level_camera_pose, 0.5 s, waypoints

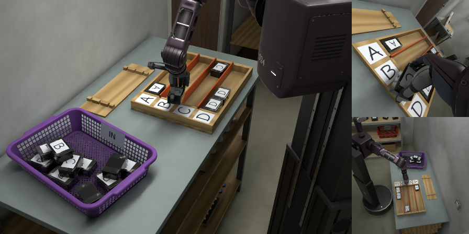R 2 811 1205, -3 99 -11, 21 12 97, 80, tips 13 -10 104, 17 83 106, 3 82 105, -11 82 102, -24 80 90. Base. Camera 924, 0 61 79, 100 -1 0
R500703551497599489521512597080t500500500i500500500m500500500r500500500l500500500 B500500500

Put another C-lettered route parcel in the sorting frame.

R517709568493599487544515588065t499514503i500496501m500495500r501497500
